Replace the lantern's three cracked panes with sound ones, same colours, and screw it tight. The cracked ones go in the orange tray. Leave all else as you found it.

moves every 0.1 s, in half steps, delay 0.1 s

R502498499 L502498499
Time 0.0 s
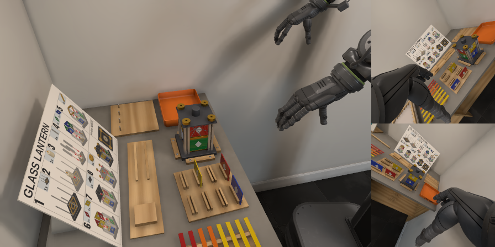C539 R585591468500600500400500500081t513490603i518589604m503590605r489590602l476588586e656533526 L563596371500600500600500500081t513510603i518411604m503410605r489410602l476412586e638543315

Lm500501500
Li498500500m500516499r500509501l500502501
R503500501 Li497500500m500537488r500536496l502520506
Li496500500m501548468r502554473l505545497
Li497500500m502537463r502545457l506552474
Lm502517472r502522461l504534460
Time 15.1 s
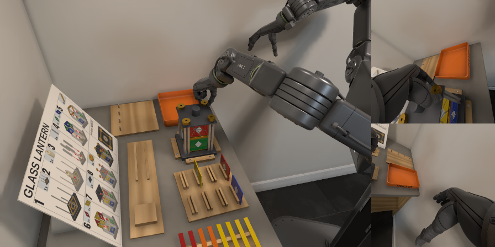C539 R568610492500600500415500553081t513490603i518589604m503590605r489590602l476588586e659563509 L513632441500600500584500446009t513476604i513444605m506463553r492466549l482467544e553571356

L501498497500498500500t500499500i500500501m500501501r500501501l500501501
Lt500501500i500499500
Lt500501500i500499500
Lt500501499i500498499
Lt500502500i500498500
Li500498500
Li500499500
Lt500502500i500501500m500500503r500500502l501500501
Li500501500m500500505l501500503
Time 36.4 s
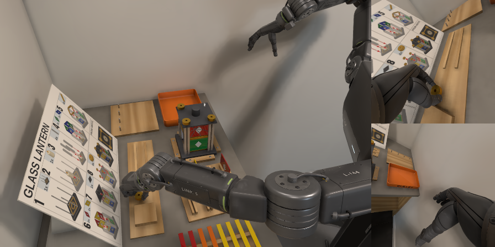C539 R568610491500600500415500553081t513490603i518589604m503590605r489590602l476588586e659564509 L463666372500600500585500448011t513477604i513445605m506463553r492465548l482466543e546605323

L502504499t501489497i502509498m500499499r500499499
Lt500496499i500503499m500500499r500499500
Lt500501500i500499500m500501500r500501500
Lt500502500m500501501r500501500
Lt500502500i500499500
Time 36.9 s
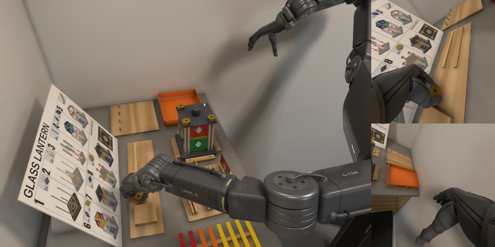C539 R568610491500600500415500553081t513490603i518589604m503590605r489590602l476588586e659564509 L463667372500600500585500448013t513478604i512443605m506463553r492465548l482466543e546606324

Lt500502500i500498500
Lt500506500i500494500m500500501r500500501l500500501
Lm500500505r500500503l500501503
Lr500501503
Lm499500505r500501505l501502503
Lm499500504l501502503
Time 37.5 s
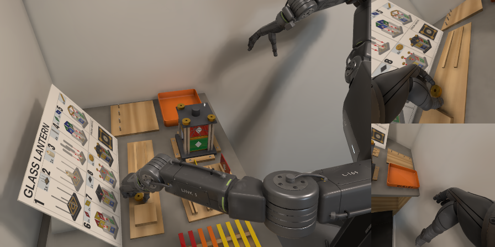C539 R568610491500600500415500553081t513490603i518589604m503590605r489590602l476588586e659564509 L463667372500600500585500448022t512485604i512437605m506463557r492466550l482466546e546606324

Lm500500504r500500503l501501502
Lr500499503
Lr500500502l500500501
hold
Ll500500501
L502496499l500499501
L502482499
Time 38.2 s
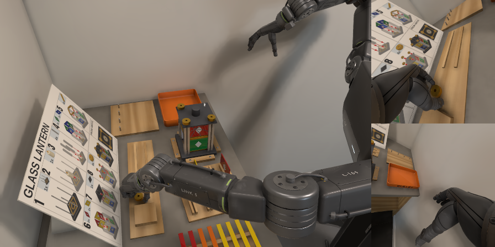C539 R568610491500600500415500553081t513490603i518589604m503590605r489590602l476588586e659564509 L463667372500600500585500448023t512485604i512437605m506463562r492467555l482468549e546606324

L503466501t500499500i500501500
L509450510500506500500t501494499i501505499m500500499
L521440520500512500500t500499500i500501500m499500500
L538432544500518500500e505462496
L555428564500524500500e506454498
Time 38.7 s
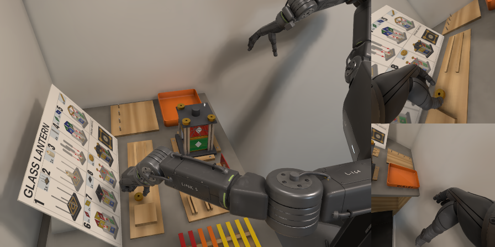C539 R568610491500600500415500553081t513490603i518589604m503590605r489590602l476588586e659564509 L464660374500600500584500446018t513482604i513440605m505463562r492467555l482467550e546603323

L566424579500528500500e507452502
L572422586500530500500e506456506
L575420587499530498500e504458513
L575420589501530497500e504458520
L575420589501530497500e502462525
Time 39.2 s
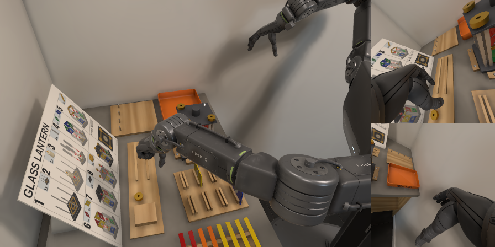C539 R568610491500600500415500553081t513490603i518589604m503590605r489590602l476588586e659564509 L476644390499600499572500430021t513484604i513438605m505463562r492467555l482467550e548593323

L575420587502530499500
L572420586500528500500
L568426581500528500500
L558446569500526500500
L547470554501522497500
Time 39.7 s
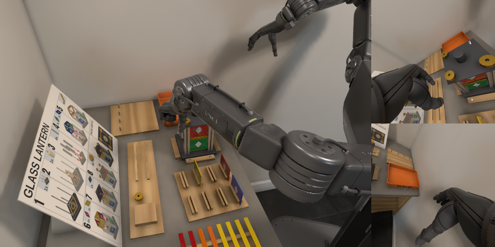C539 R568610492500600500415500553081t513490603i518589604m503590605r489590602l476588586e658563509 L492627409499600499555500417021t513484604i513438605m505463562r492467555l482467550e548584329

L530500532501518497500
L516518516502514499500e495510510
L508520506
hold
hold
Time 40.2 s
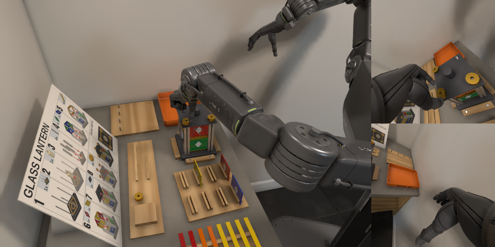C539 R568610492500600500415500553081t513490603i518589604m503590605r489590602l476588586e658563509 L498626417500600500544500410021t513484604i513438605m505463562r492467555l482467550e547584332

L501500497
hold
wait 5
L501498496
hold
hold
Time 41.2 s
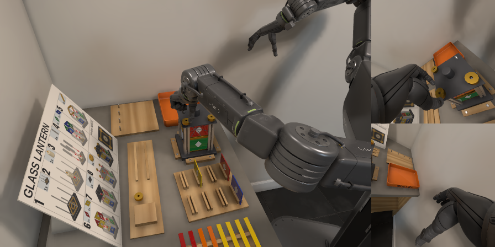C539 R568610492500600500415500553081t513490603i518589604m503590605r489590602l476588586e659563509 L498627417500600500544500410021t513484604i513438605m505463562r492467555l482467550e547585332

hold
L501510496
L500520494
L500528494
L501526496
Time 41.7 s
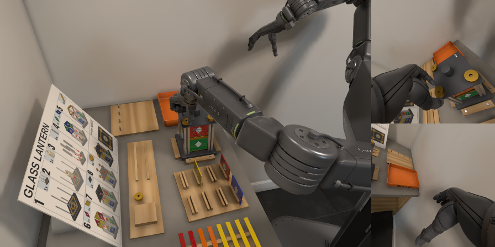C539 R568610492500600500415500553081t513490603i518589604m503590605r489590602l476588586e659563509 L498629416500600500544500410021t513484604i513438605m505463562r492467555l482467550e547585332

L501518497
L502508499
hold
hold
Lt500496500i500504500
hold
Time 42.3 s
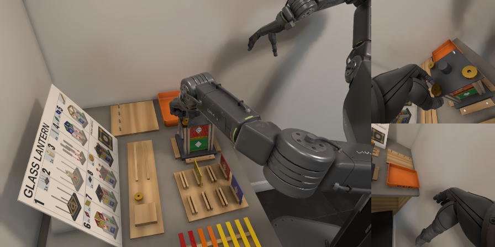C539 R568610492500600500415500553081t513490603i518589604m503590605r489590602l476588586e659564509 L497632416500600500544500410021t513484604i513438605m505463562r492467555l482467550e547587331

Lt500496500i500505500
Lt500496500i500505500
Lt500496500i499500500
Lt500496500i500499500
Lt500496500i500499500
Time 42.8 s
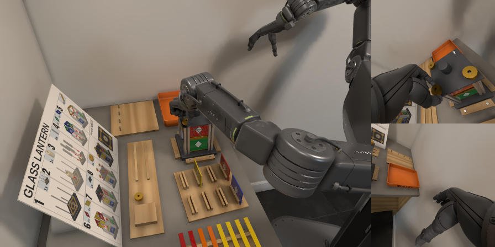C539 R568610492500600500415500553081t513490603i518589604m503590605r489590602l476588586e659563509 L497632416500600500544500410013t513478604i512441606m505464562r492467555l482467550e547587332

Lt500496500
Lt500496499i500506499
Lt501486495i502517495m501500498r500499498l500500499
Lt503476490i504526490m501500497r500500497l501500498
Lt503473488i505528488
L503498497500492500500t503473488i504527489m500500497r500500498l501500498
L504498499500478500500m500500497r500500498l500500498
L501498497500462500500r500500498
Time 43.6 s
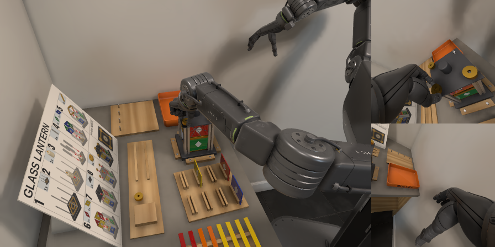C539 R568610492500600500415500553081t513490603i518589604m503590605r489590602l476588586e659564509 L497632416500600500544500410009t513474604i512443605m506463559r492466553l483467548e547587331

L502498499500454500500m500500497r500500498l500500498e512460511
L501498497500452500500
L501498497500452500500m500500498r500500498l500499498
L501498497500452500500m500500498r500500498
L501498497500450500500
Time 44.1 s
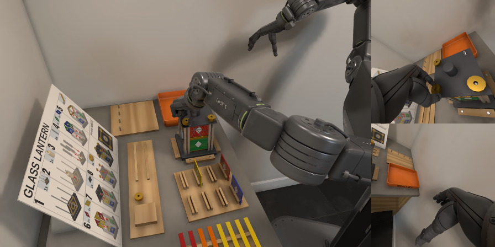C539 R568610492500600500415500553081t513490603i518589604m503590605r489590602l476588586e659564509 L498632416500600500570500428009t512474604i513443605m506463555r492466550l482467545e549580333

L501498497500460500500
L501498497500474500500m500499499r500499499l500499499
Lt502486495i502514496l500500499
Lt500499500i500500501m500500501r500500501l500500501
Lt500501500i500499500m500501501r500501501l500501501
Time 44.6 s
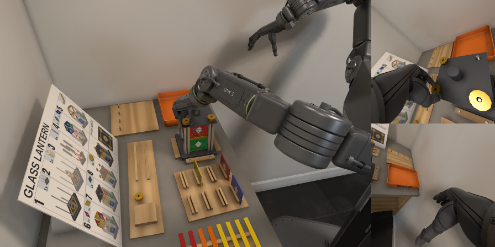C539 R568610492500600500415500553081t513490603i518589604m503590605r489590602l476588586e658564509 L498632416500600500586500448009t512475604i513443605m506463553r492466548l482466544e551575336

Lt500501500i500498500
Lt500501499i500498499
Lt500501500
Lt500501500
Li500501500
Lt500503500i500502500m500500502r500500501l500500501
Lm500500505r500500502l501501502
L496500489t500501500i499499500m500500508r500500506l501501505
L486500471t500501500i499500500m500500505r500500504l500500503e501502485
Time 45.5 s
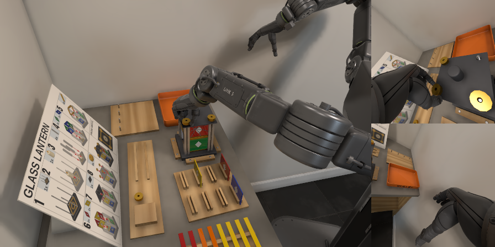C539 R568610492500600500415500553081t513490603i518589604m503590605r489590602l476588586e659564509 L498632416500600500586500449015t512480604i513441605m506464556r492467550l482467545e551575336

L471498469i499500501m499500504l500500502e499506490
L456496487r500500501l500500501
L458498505
L472498511i500501500r500500501l500500501
hold
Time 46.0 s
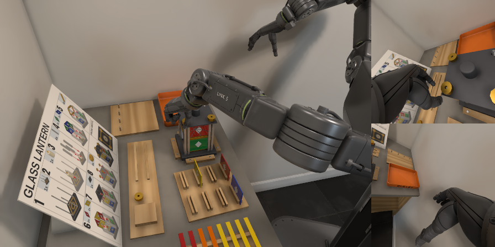C539 R568610491500600500415500553081t513490603i518589604m503590605r489590602l476588586e659564509 L491632413501600500586499448016t512481604i512440606m505464562r492467554l482468549e550577337

L500498500
hold
hold
hold
hold
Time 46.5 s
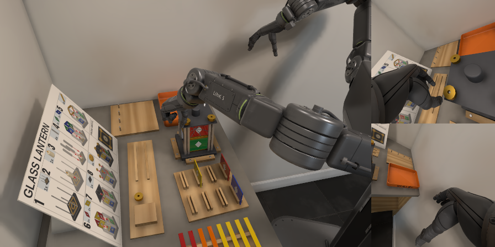C539 R568610492500600500415500553081t513490603i518589604m503590605r489590602l476588586e659564509 L490632414500600500586500449016t512481604i512440606m505464562r492467555l482467550e549578338

hold
L503498501
L508498504
L528498514
L547498527
L543498547
